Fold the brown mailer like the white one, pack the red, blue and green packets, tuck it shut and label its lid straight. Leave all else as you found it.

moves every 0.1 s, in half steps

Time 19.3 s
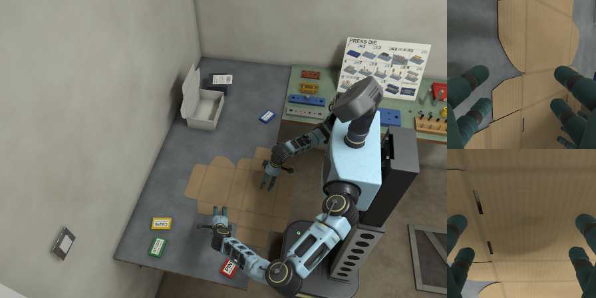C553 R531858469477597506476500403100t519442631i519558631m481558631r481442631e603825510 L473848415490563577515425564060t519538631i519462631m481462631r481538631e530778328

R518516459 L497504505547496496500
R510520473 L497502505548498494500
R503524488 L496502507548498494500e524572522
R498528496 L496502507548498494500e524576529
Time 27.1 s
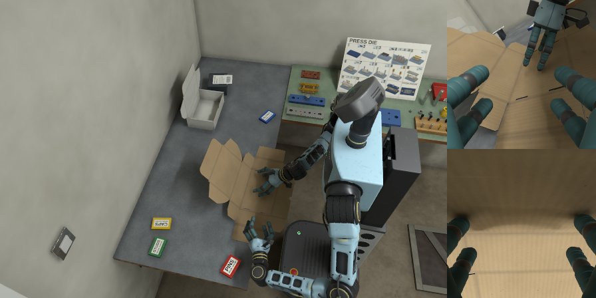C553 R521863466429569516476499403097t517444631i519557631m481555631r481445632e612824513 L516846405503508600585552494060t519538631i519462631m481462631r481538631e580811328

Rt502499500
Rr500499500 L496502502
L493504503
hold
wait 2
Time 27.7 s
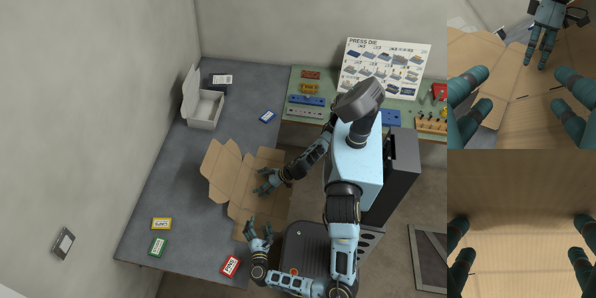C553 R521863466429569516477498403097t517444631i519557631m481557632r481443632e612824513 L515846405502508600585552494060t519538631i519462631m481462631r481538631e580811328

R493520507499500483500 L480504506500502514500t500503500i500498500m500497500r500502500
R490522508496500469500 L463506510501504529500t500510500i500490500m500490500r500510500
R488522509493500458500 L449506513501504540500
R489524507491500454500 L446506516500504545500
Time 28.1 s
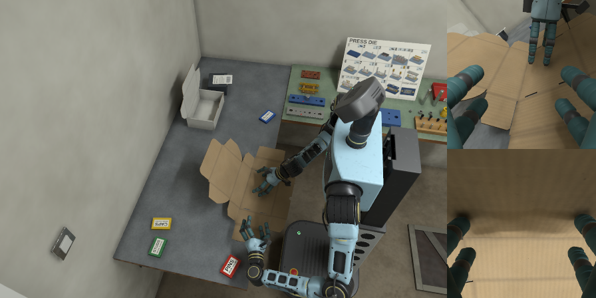C553 R521863466439578514476499403097t517444631i519557631m481557632r481443632e609824512 L511847406503507600578562493074t519546631i519455631m481455631r481545631e576813331

R489524507491500454500 L446506516502506546500
R490526505491500454500 L446506516502506546500
R491526506491500454500 L447504517502506546500
R492526505491500454500 L448504515500504545500
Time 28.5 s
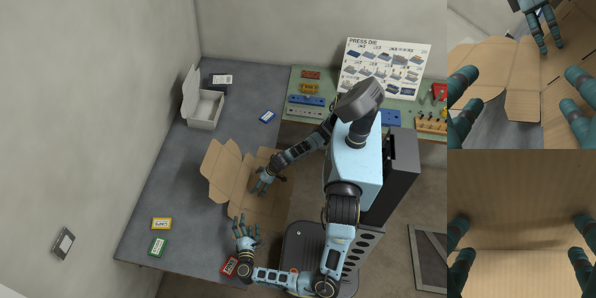C553 R519864467462592509476499403097t517444631i519557631m481557632r481443632e600825508 L502848408505507600558581492079t519548631i519452631m481453631r481548631e569817337

R494526506491500454500 L448504515500504545500
R495528504490500456500 L448506515499504547500e449504530
R497526505490500456500 L448506515501506548500e446500530
R500526504491500461500 L449504513501506548500
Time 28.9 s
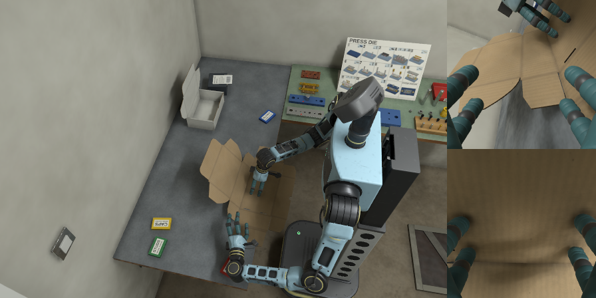C553 R518865467488599503477500403097t517443631i519557631m481557632r481443632e589825503 L493849410506507600534594491079t519548631i519452631m481453631r481548631e560818343

R502524504492500474500 L449504513502504546500
L448504515502504546500
L450504516500504545500
L452506520500504545500
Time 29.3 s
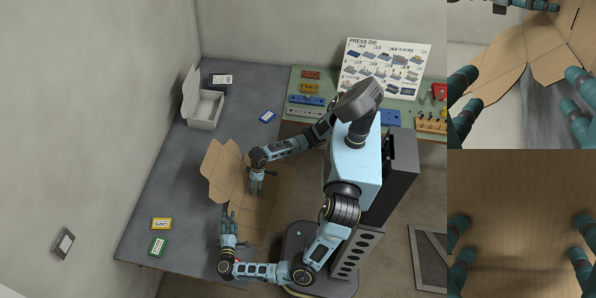C553 R517866467499600500477500403098t518443631i519557631m481557631r481443631e585824502 L484850412507507599507599492079t519548631i519452631m481453631r481548631e551818349

L459514540502504539500
L472518560503502530500
L505504564501500517500
L540482557499496509500
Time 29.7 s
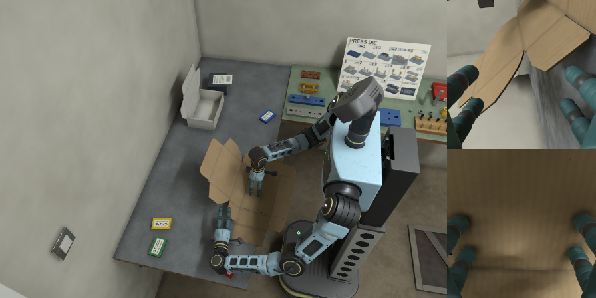C553 R517866467499600500477500403098t518443631i519557631m481557631r481443631e585824502 L479852419508507599489599494079t519548631i519452631m481453631r481548631e545817357

L570464543498492496500
L583456537497490489500
L588468545496486483500e599518458
L588488559497484482500e594514473
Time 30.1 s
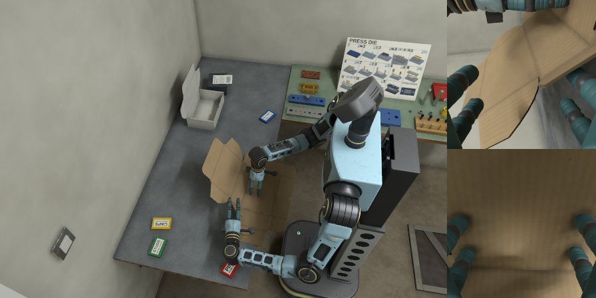C553 R517866467499600500477500403098t518443631i519557631m481557631r481443631e585824502 L491846427502509600492599491080t518549631i519452631m481453631r481548631e560822351

L584504573499480483500e588514491
L574510578500476488500
L553514582500476493500
L532516578500478496500
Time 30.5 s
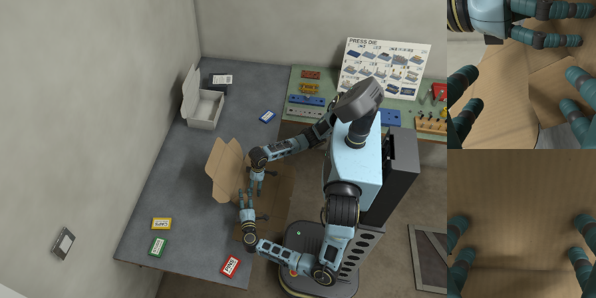C553 R517866467499600500477500403098t518443631i519557631m481557631r481443631e585824502 L503848439490511599501599489080t518548631i519452631m481453631r481548631e574824350

L514516561501484498500
L506512539500490500500
L502506520500494500500
hold
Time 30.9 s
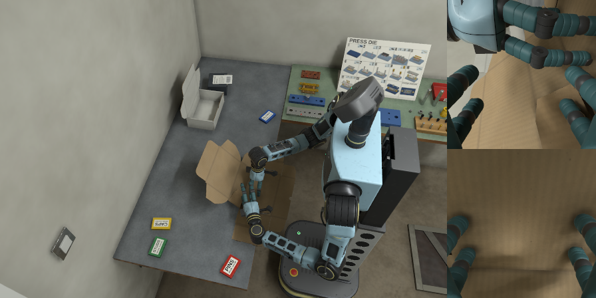C553 R517866467499600500477500403098t518443631i519557631m481557631r481443631e585824502 L505850447483511598502599490079t519548631i519452631m481453631r481548631e578826355

hold
hold
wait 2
L502500501
hold
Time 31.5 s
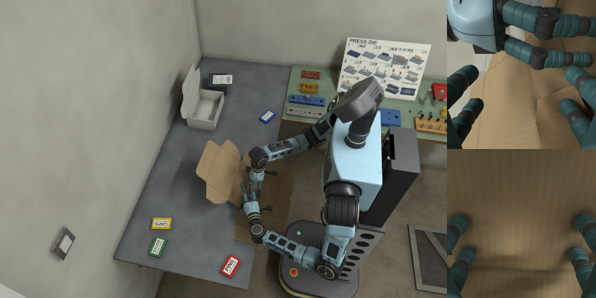C553 R517866467499600500477500403098t518443631i519557631m481557631r481443631e585824502 L505850447482511598502599490079t519548631i519452631m481453631r481548631e578826355

L503498499
hold
L502500501
hold
hold
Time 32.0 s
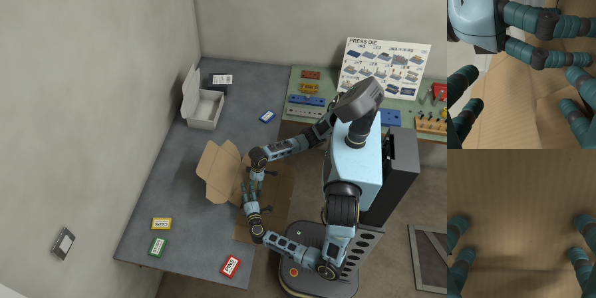C553 R517866467499600500477500403098t518443631i519557631m481557631r481443631e585824502 L505850447482511598502599490079t519548631i519452631m481453631r481548631e578826355

L496490457500506500500r500501499
L491482412500514500500
L489476378500520500500
L491476370500522500500
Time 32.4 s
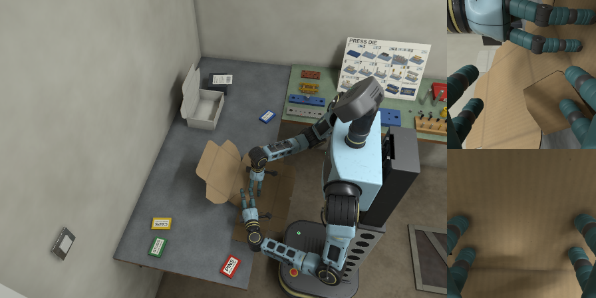C553 R517866467499600500477500403098t518443631i519557631m481557631r481443631e585824502 L504847436488511599502599489079t519548631i519452631m481453631r481548631e577823349

L505484369500522500500
L526496375500520500500r500500501
L557508392499516502500e531466442
L585516412497512501500e557464446
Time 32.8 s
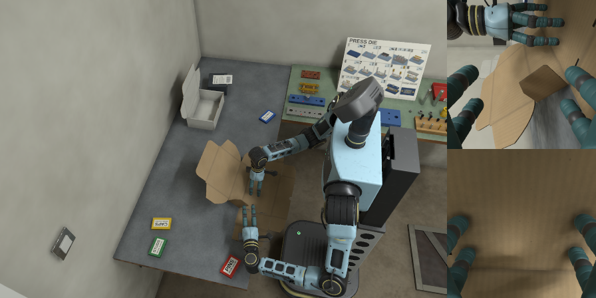C553 R517866467499600500477500403098t518443631i519557631m481557631r481443631e585824502 L507846414499511599501599489079t519548631i519452631m481453631r481549631e578818338

L608522428497508501500e577460451
L618530439497506501500
L615544451497504501500
L608560463
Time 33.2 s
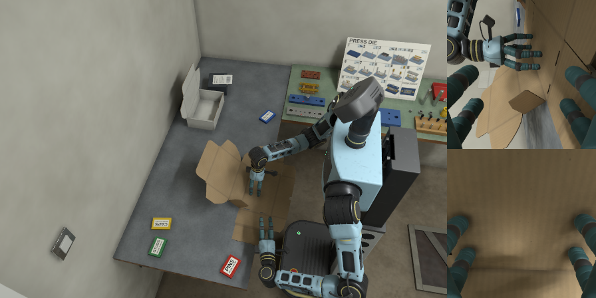C553 R517866467499600500477500403098t518443631i519557631m481557631r481443631e585824502 L525851403502513599500599487079t519548631i519452631m481453631r481548631e592812332

L596576482
L586580506
L570562546498502499500
L556536581
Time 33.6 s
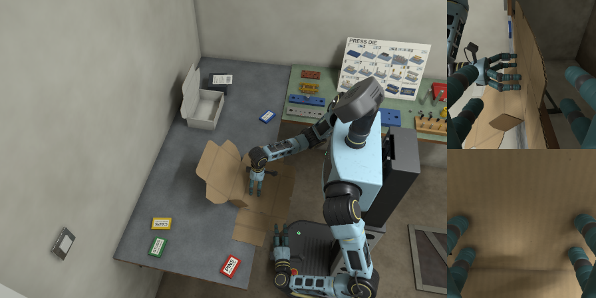C553 R517866467499600500477500403098t518443631i519557631m481557631r481443631e585824502 L540863403502513599500599487079t519548631i519452631m481453631r481548631e600812335

L547510607e524510529
L542488611
L540460595
L533434572
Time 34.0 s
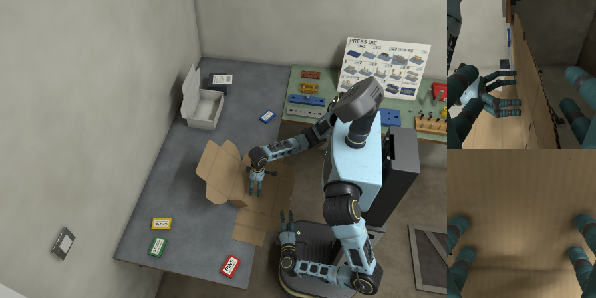C553 R517866467499600500477500403098t518443631i519557631m481557631r481443631e585824502 L548863420503514599500599486079t519548631i519452631m481453631r481548631e604813340

L510414548
L484406530
L451414526r500497500
L426428529r500491501
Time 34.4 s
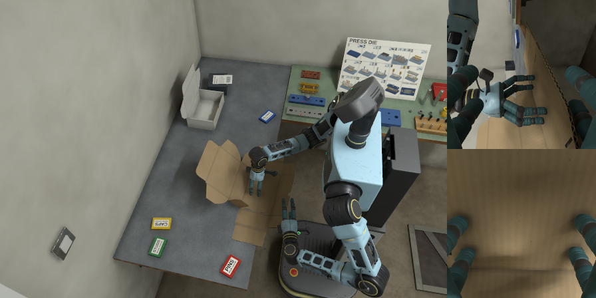C553 R518866467499600500477500403098t518443631i519557631m481557631r481443631e585824502 L547849426503515599501599485079t519548631i519452631m481453631r481557630e606810337

L407458532r500488502
L402484533r500487502
L416504530r500486502
L435514521r500487501
